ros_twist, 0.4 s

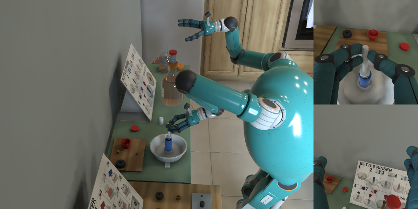R 522 -137 491, 83 55 -7, 55 -82 16, 126, tips 0 -75 146, 12 74 147, -12 74 147. L 456 206 167, 82 38 -43, 42 -91 -1, 5, tips 0 11 145, 12 -12 146, -12 -11 147. Base. Camera -62 1506 1269, 34 -75 -57, -91 -40 -1

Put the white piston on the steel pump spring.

right_twist: {linear: {x: 0.000, y: 0.000, z: 0.000}, angular: {x: 0.00, y: 0.00, z: 0.00}}
right_gripper: {position: 0.126}
right_thumb: {thumb_x: 0.000, thumb_y: 0.000, thumb_z: 0.000}
right_index: {index_x: 0.000, index_y: 0.000, index_z: 0.000}
right_middle: {middle_x: 0.000, middle_y: 0.000, middle_z: 0.000}
left_twist: {linear: {x: 0.000, y: -0.008, z: -0.006}, angular: {x: 0.09, y: -0.10, z: 0.00}}
left_gripper: {position: 0.000}
left_thumb: {thumb_x: 0.000, thumb_y: 0.000, thumb_z: 0.000}
left_index: {index_x: 0.000, index_y: 0.000, index_z: 0.000}
left_middle: {middle_x: 0.000, middle_y: 0.000, middle_z: 0.000}
cmd_vel: {linear: {x: 0.000, y: 0.000}, angular: {z: 0.000}}
